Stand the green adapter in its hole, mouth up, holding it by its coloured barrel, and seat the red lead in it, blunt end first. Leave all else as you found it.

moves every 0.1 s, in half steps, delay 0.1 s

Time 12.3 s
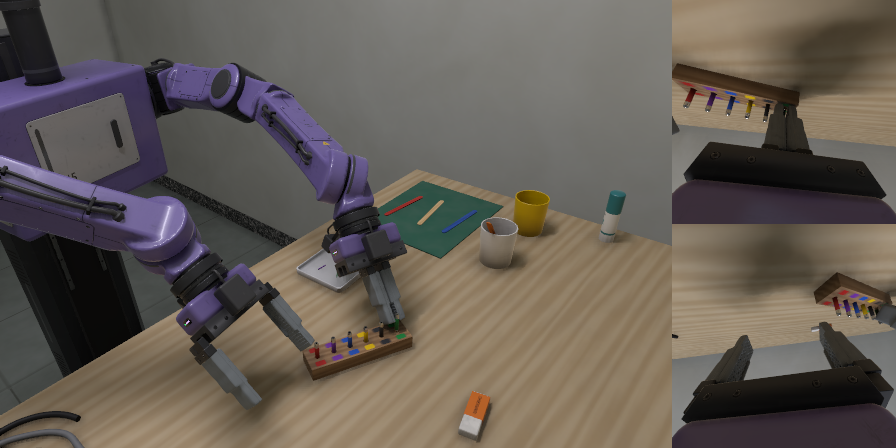C531 R479617354563567461553500585094e367547373 L515625383530574440589501546006e451569484

L500500500499500498504
hold
hold
hold
L497496503
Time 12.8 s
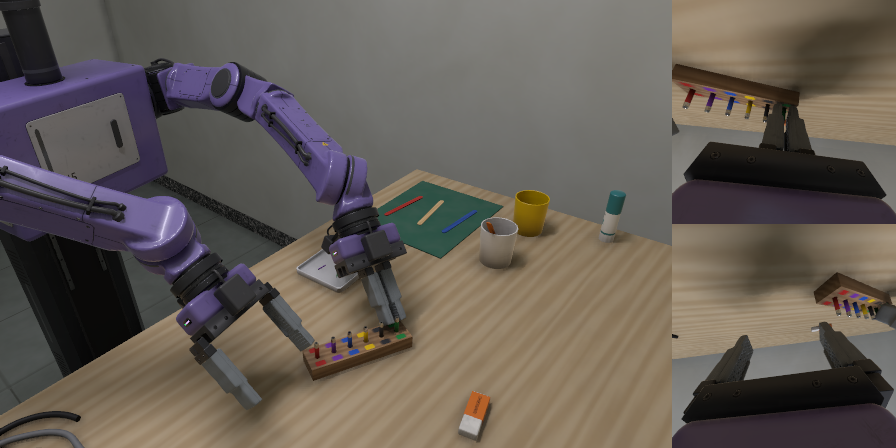C531 R479617354563567461553500585094e367547373 L515625383531574440589500546009e451569484

L496490506
L494482511
L492474517
L491468524
L487464528501502502531e512446536
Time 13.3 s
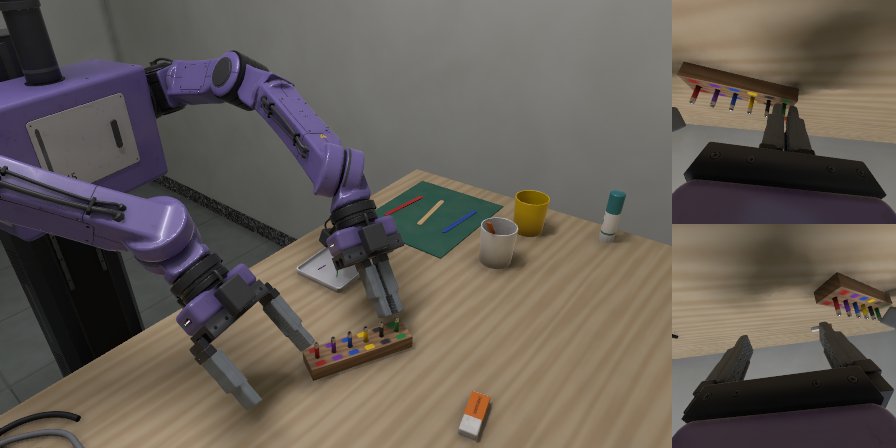C531 R479617354563567461553500585094e367547373 L514622385531574440589500546009e452564487

L487468528e510450535
L487474524e507460530
L491484515500500500500e503474516
L496492506
hold
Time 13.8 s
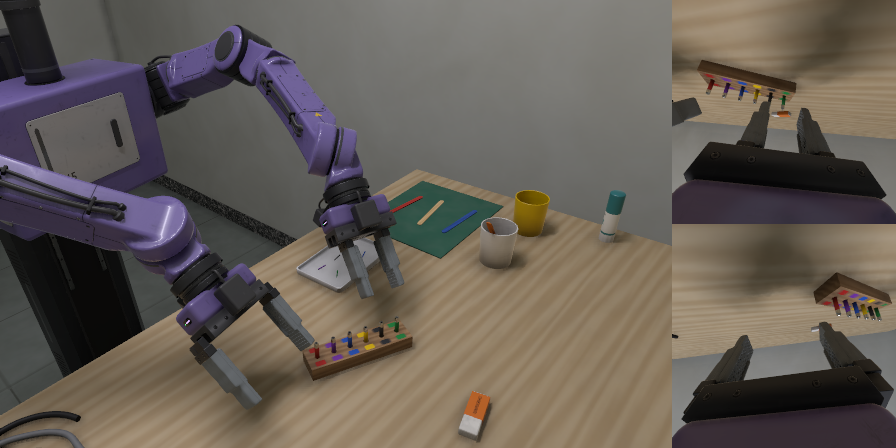C531 R479617354563567461553500585094e367547373 L511616390530574440589500546040e454554493

hold
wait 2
L500498504505502496500
L500496509511506491500
L500494515519510485500
L500492520525512482500
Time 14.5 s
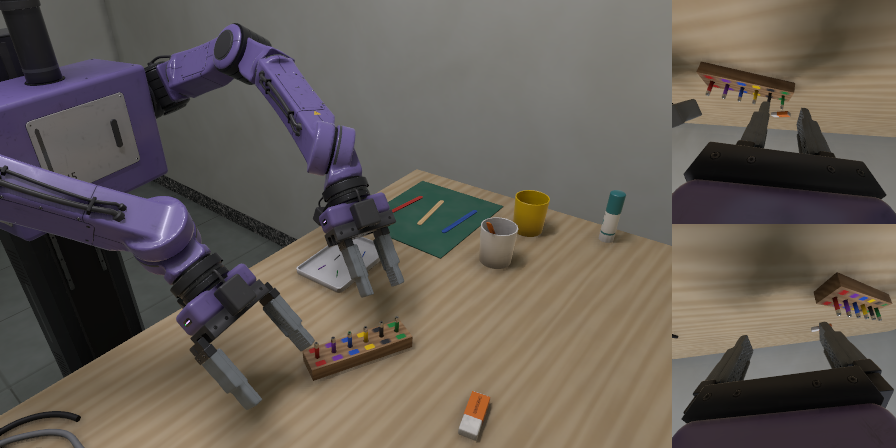C531 R479617354563567461553500585094e367546373 L512616391531575441590497544040e453553493

L500492524529514478500
L499492527533516476500
L498492529536518477500
L499494531538518478500
L499494531539518480500
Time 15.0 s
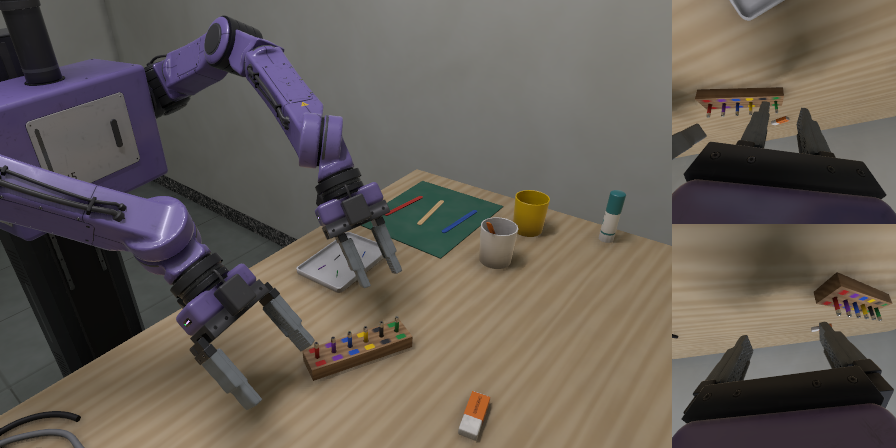C531 R479617354563567461553500585094e367546373 L511614396538581456592473529040e449549491

L497496532539518480500
L497496532537518481500
L495496533538520482500
L495498533539520484500
L495498533542520485500
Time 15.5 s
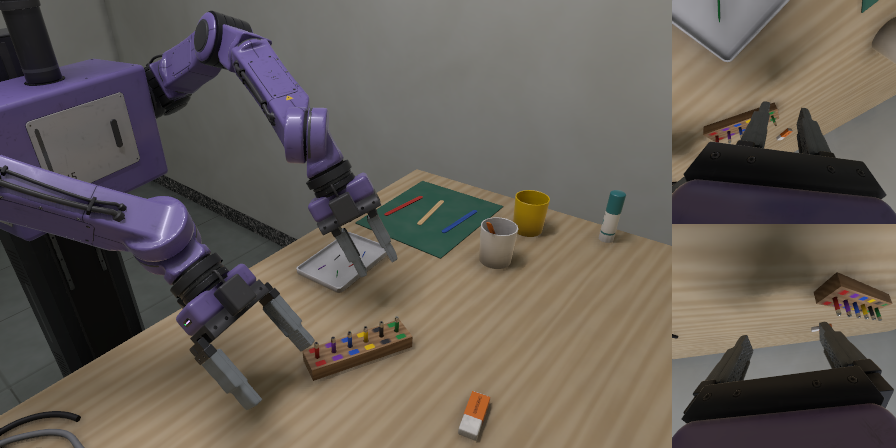C531 R479617354563567461553500585094e367546373 L511613402545585472589456509040e446547489

L495500533542520487500
L495502533542520490500
L494504534542520492500
L492504535542520492500
L492506535541520494500
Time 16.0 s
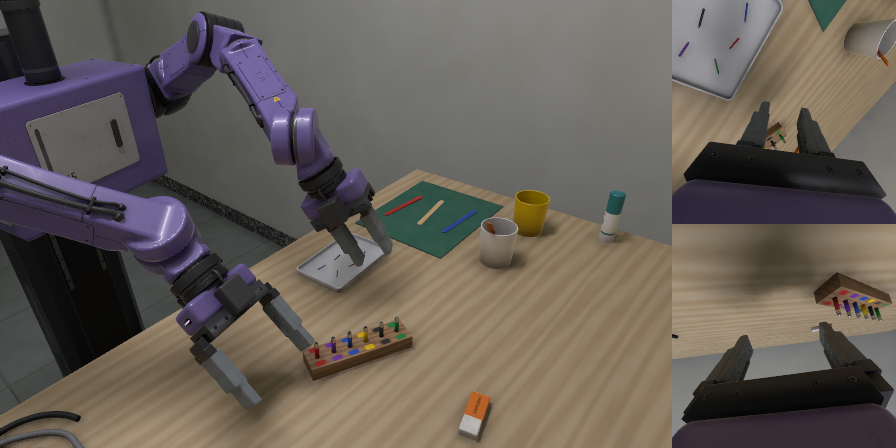C531 R479617354563567461553500585094e367546373 L510613410550586491584449480040e443546486

L492506535541520494500
L491508533542520496500e498512490
L491510533543520498500
L489512534544518500500
L489514534544518500500
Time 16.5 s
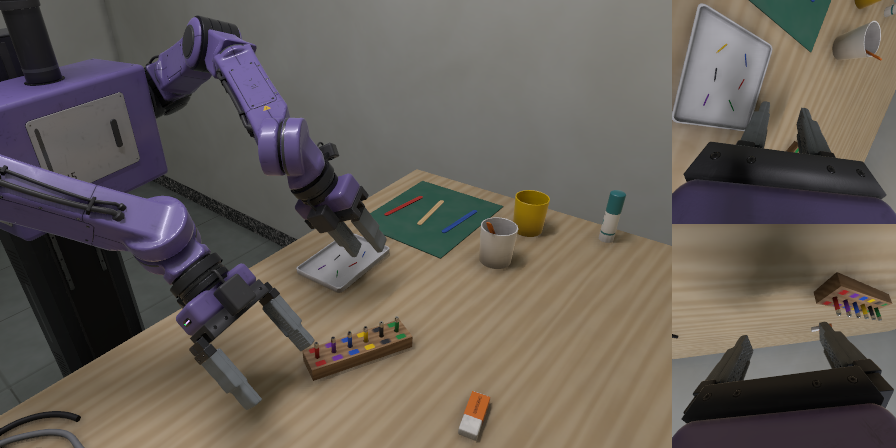C531 R479617354563567461553500585094e367546373 L508615417553584510577457453040e442548484

L487514534543518502500
L486514533543518502500
L486518533544518504500
L486520533543518507500
L487520530539516508500e504526489
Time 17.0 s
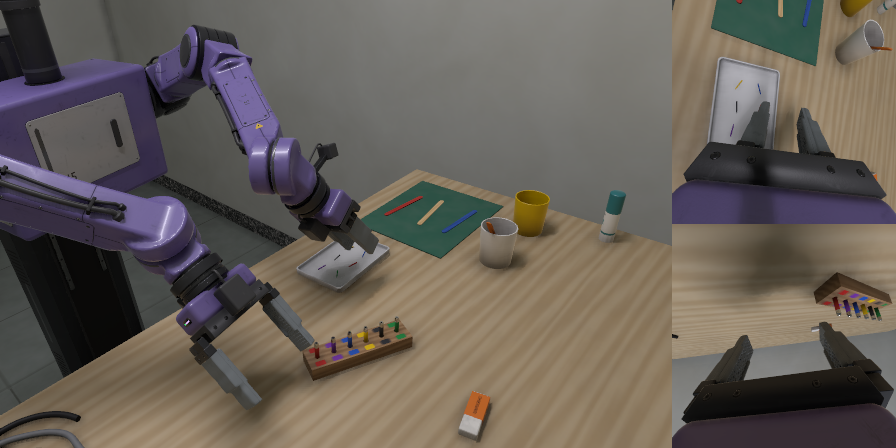C531 R479617354563567461553500585094e367546373 L505618424555579528570476432040e441551481

L488518527536512507500e507528497
L489516520528510505500e509526496
L491510515521506503500
L495506509
L497502503505502502500
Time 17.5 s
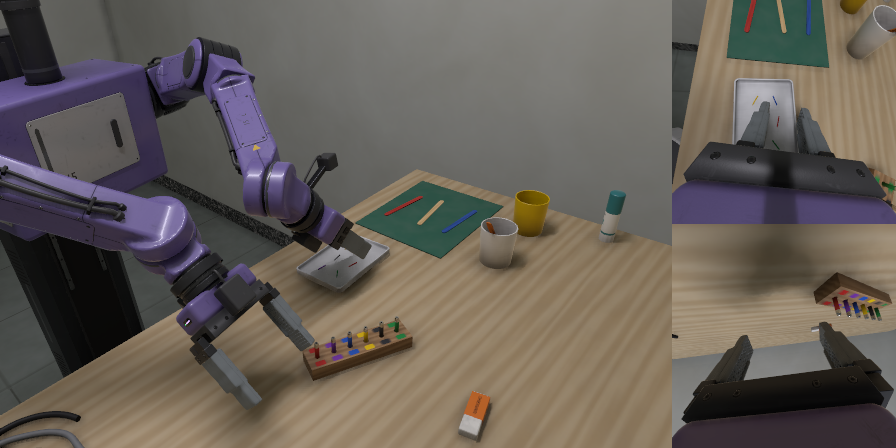C531 R479617354563567461553500585094e367547373 L503622429554573542563497423040e442556479

hold
hold
hold
L501506502500500500468
L501512502
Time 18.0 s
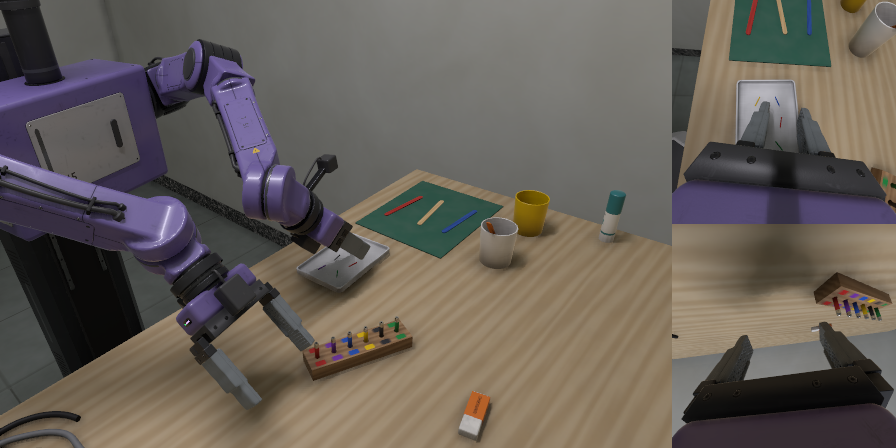C531 R479617354563567461553500585094e367547373 L503622429554572543563500422040e442557479

L501522502
L500526500
L499524498
L499520498
L500516500
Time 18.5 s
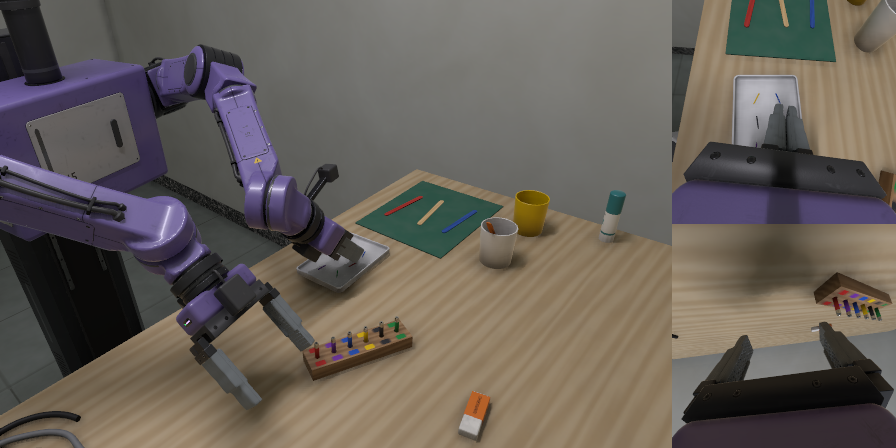C531 R479617354563567461553500585094e367547373 L503627429554572543563500422006e442559478

L500514500
L500510500
L500508500
hold
hold
hold
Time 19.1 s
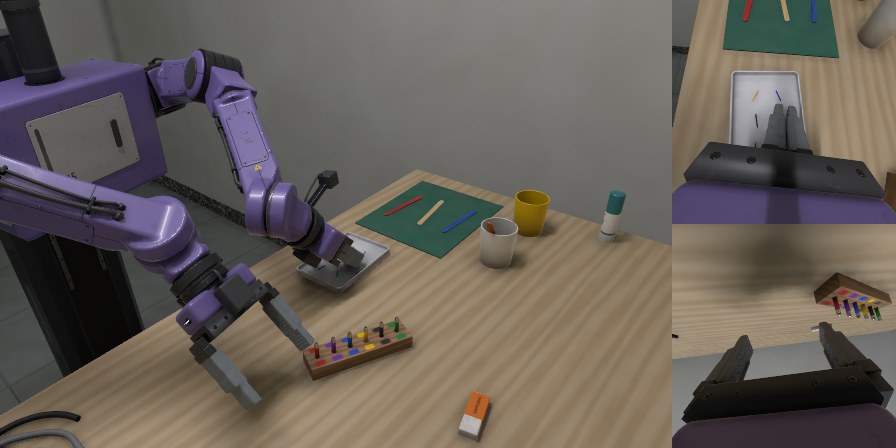C531 R479617354563567461553500585094e367547373 L503629429554572543563500422006e442561478

L500504500500500500497
hold
L500504500500500500505
hold
L498504501501500502497
hold
L498502501
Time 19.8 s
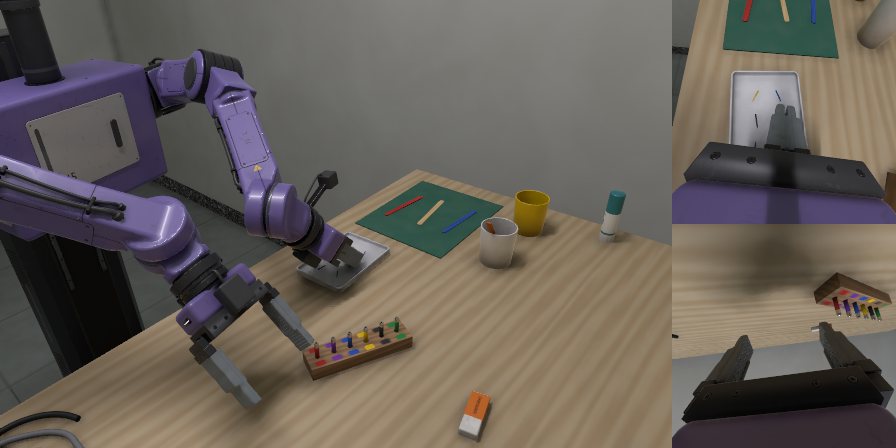C531 R479617354563567461553500585094e367547373 L503629429555572544563500422002e442561478

L500496500
L500486500
L501470502
L501458502
L500454500
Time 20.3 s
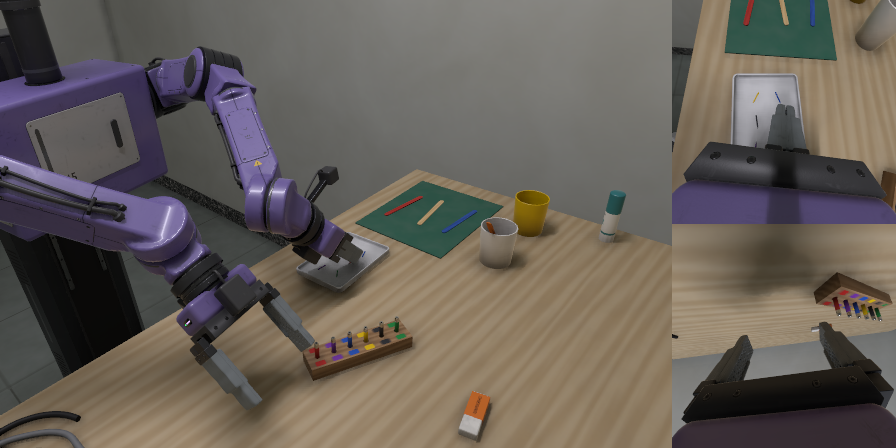C531 R479617354563567461553500585094e367547373 L503626429554572544563500422001e442560478

L498464501
hold
L500492500500498500500
hold
hold
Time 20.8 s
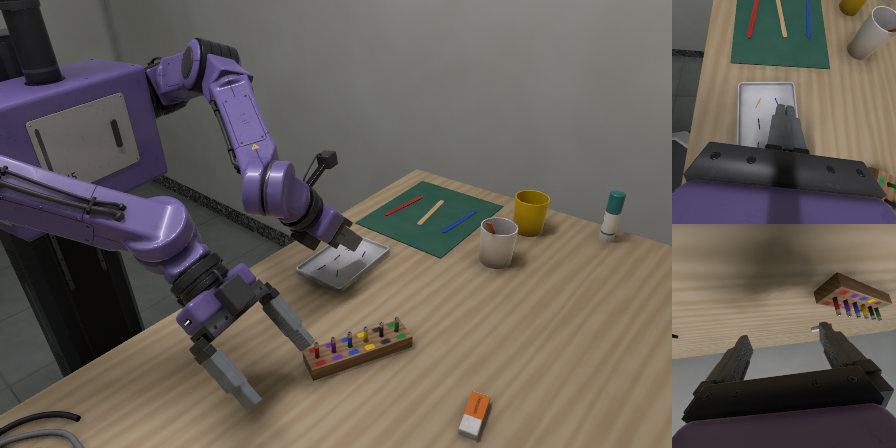C531 R479617354563567461553500585094e367547373 L503620429554572544563500422001e441556479

hold
L503496497493498499500
L506492489486496498500
L511488482476494496500
L514484474469492494500
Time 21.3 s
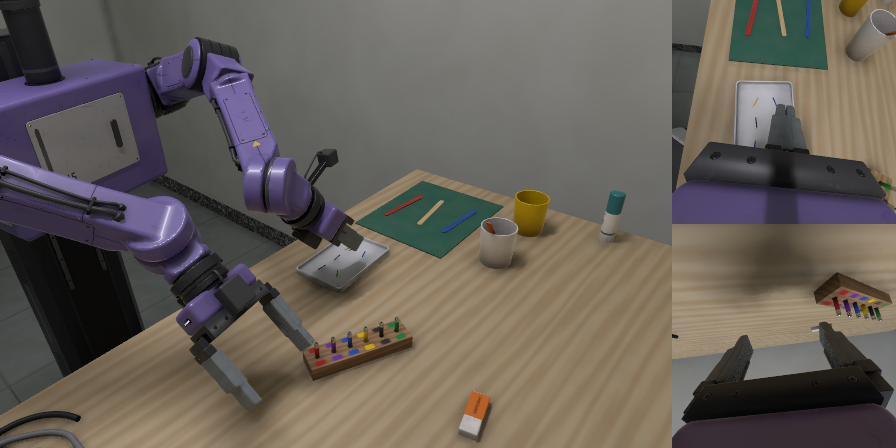C531 R479617354563567461553500585094e367547373 L504619428554574540565494424001e441555480

L516482468462488493500
L517482466458486495500
L517484461456486496500
L517484461454486497500
L517486461455484499500
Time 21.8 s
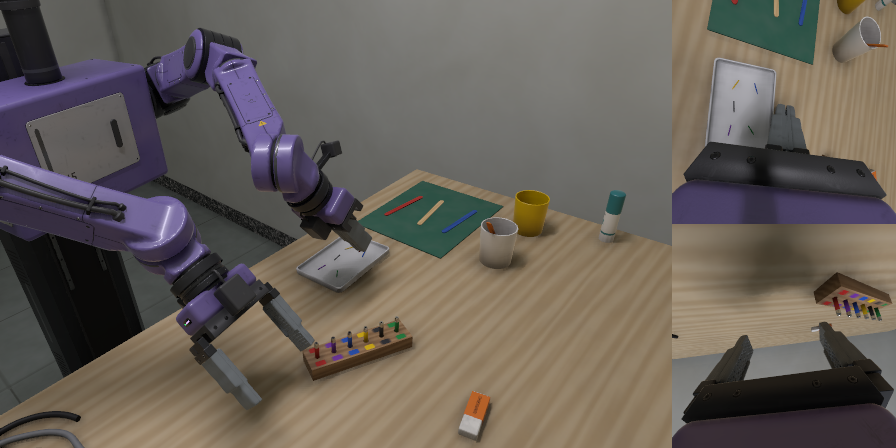C531 R479617354563567461553500585094e367547373 L507616421554581524570473434001e442553482

L516486462456484500500
L515488460457484502500e514496516
L513490461455484503500e516494517
L513492461456482505500e516498515
L513494461456482505500
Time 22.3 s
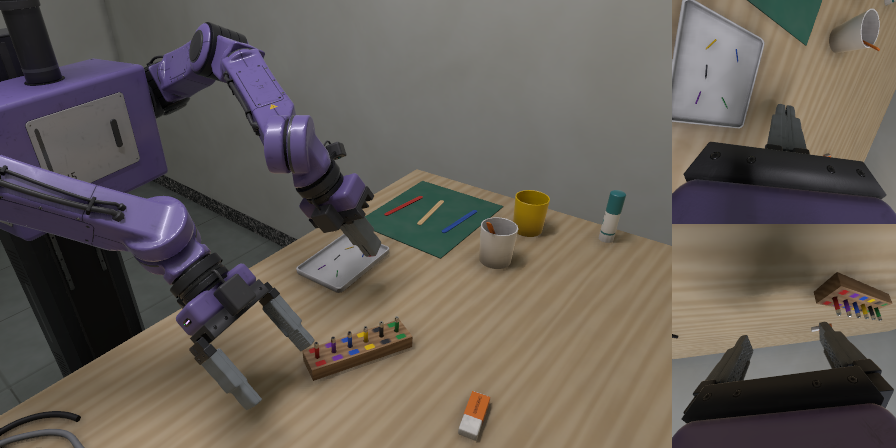C531 R479617354563567461553500585094e367546373 L510614413552586503577455455001e444551484

L512494459457482507500
L510496460458484508500
L508498461458484510500
L508498461458484513500
L507500462458484515500
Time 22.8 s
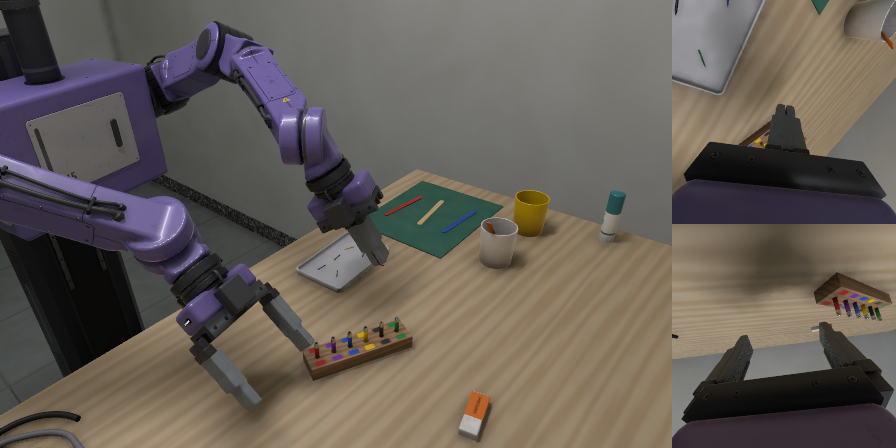C531 R479617354563567461553500585094e367546373 L512613404547586483584450481001e447551487

L507500462458484515500
L507502462459484517500
L507502464460482518500
L506504464461484520500
L506504464462484522500
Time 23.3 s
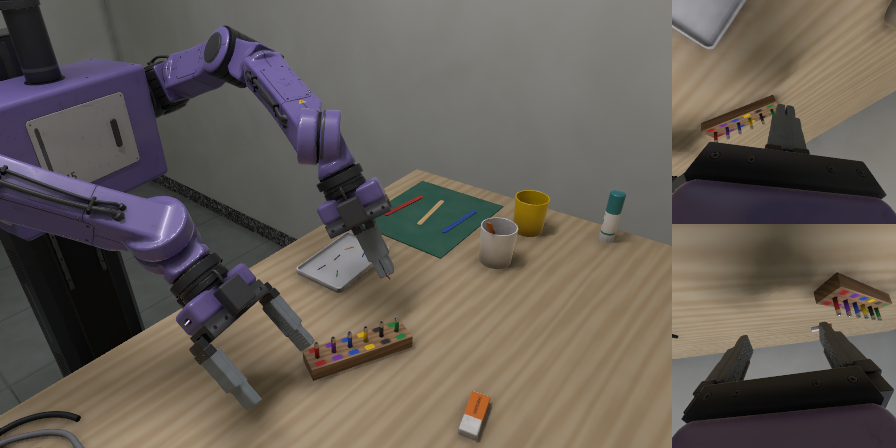C531 R479617354563567461553500585094e367546373 L514613395540583461591460509001e450555489

L504506465462484522500
L504506465463484524500
L502508466463486524500
L502508466463488526500
L502510471467488524500
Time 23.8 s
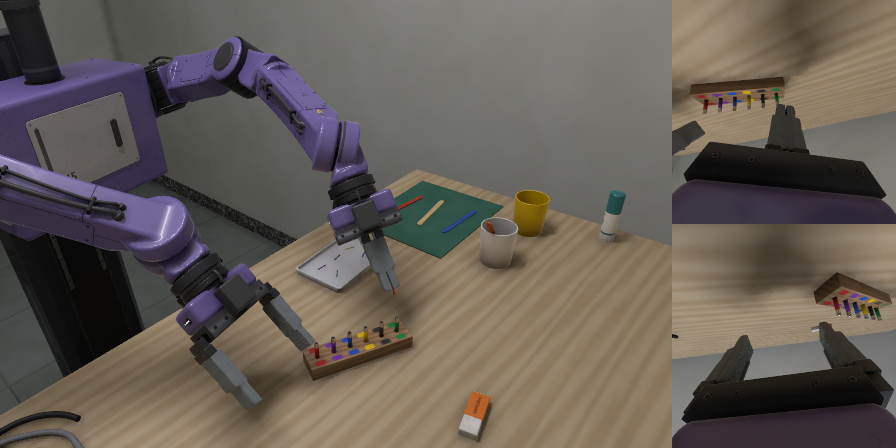C531 R479617354563567461553500585094e367546373 L515615389532577445594479526001e453559490

L504508474471490522500
L502506479478492519500
L500504487483494515500
L501502493
hold
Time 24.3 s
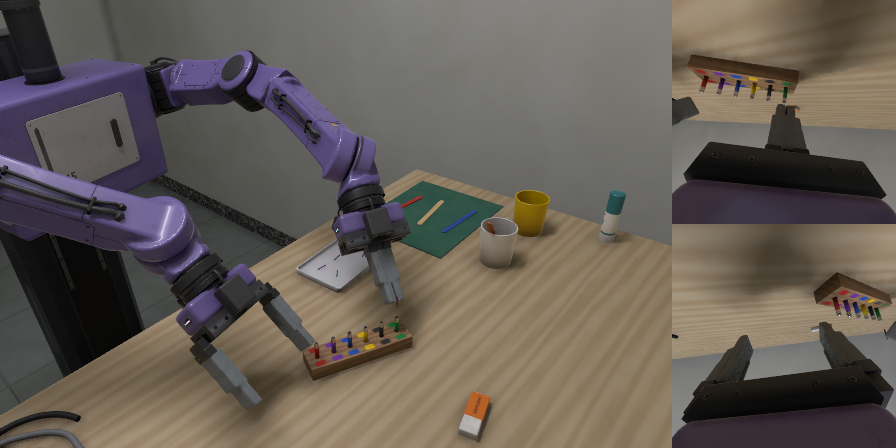C531 R479617354563567461553500585094e367546373 L515616384525570433594499534001e455566490

hold
hold
L498506501
L498514501
L498518501
L500518500
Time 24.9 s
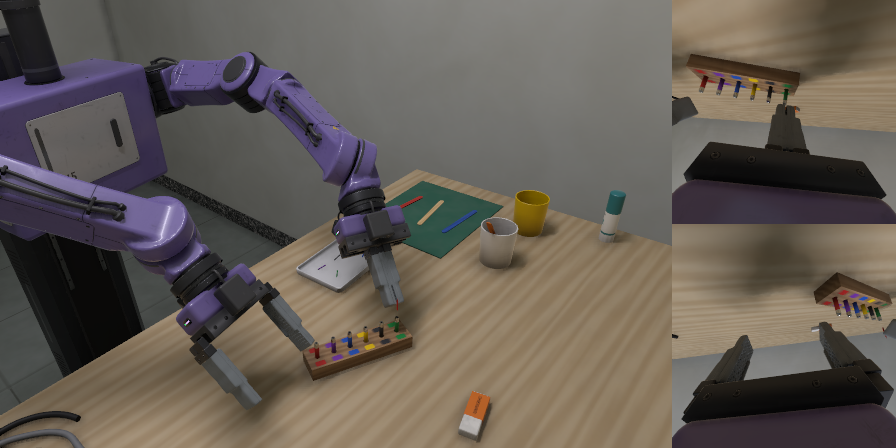C531 R479617354563567461553500585094e367546373 L515618384525569432594500534001e456566490

L500514500
L500510500
L500506500
hold
hold
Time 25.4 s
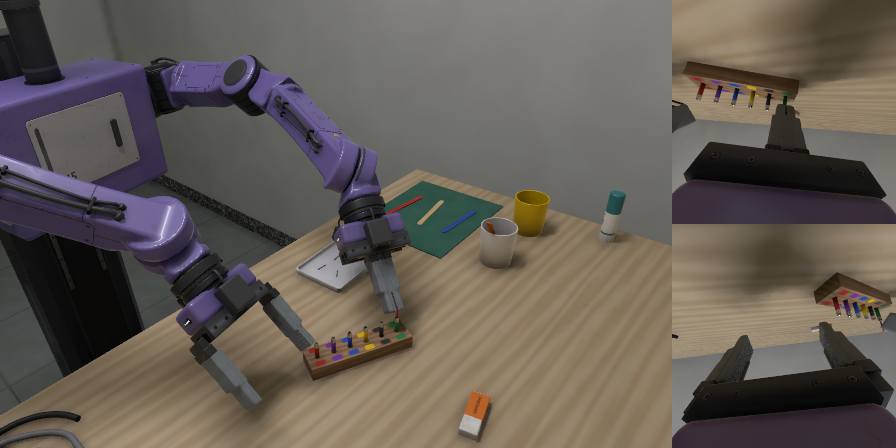C531 R479617354563567461553500585094e367546373 L515620384525569432594500534001e456568490

hold
L500502500
L500504500
hold
hold
hold
